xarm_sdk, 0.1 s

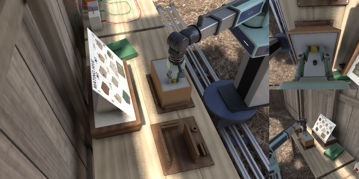R 637 329 157, 1 0 -100, 100 1 1, 34. Camera 919 1073 987, -7 -66 -75, -98 18 -7
arm.set_servo_cartesian([637.3, 328.7, 156.5, 179.6, 0.1, 90.4])
arm.set_gripper_position(298)

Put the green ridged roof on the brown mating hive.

arm.set_servo_cartesian([637.9, 327.9, 168.5, 179.6, 0.1, 90.4])
